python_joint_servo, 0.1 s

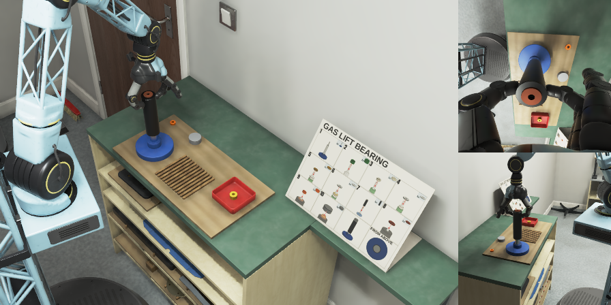R joints -33 17 2 122 1 41 19, 480 300 1034, -2 1 -100, 96 26 -2, 44, tips 0 -39 162, 30 99 175, 0 28 158, -30 99 175. Torso joints 528. Camera 26 -1191 2269, 33 64 -69, 89 -45 0
arm.servo_j([-0.581, 0.298, 0.034, 2.137, 0.011, 0.721, 0.339])
arm.gripper.move(0.044)
arm.move_thumb(0.000, -0.039, 0.162)
arm.move_index(0.030, 0.099, 0.175)
arm.move_middle(0.000, 0.028, 0.158)
arm.move_ring(-0.030, 0.099, 0.175)
torso.move(0.528)

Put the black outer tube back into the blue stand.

arm.servo_j([-0.581, 0.305, 0.034, 2.138, 0.011, 0.714, 0.340])
arm.gripper.move(0.029)
arm.move_thumb(0.000, -0.030, 0.159)
arm.move_middle(0.000, 0.016, 0.153)
